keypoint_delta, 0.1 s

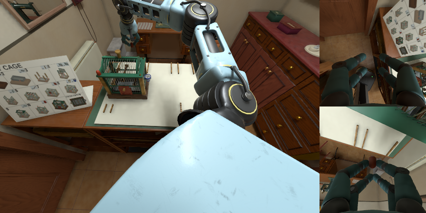R -169 318 655, -15 89 43, -94 0 -33, 12, tips 19 -15 130, 19 14 131, -19 6 131, -19 -5 131. L -525 212 30, -28 93 24, 22 -18 96, 27, tips 19 21 131, 19 -22 131, -19 -21 131, -19 21 131. Base. Head -50 57. Camera 563, 0 84 54, 100 0 0

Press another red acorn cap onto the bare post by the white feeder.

R428486460476500496501500501t500508497i500487494m500485493r500515493 L500500500500500500500500500i500499500m500500500r500500500 B500500500 E500500
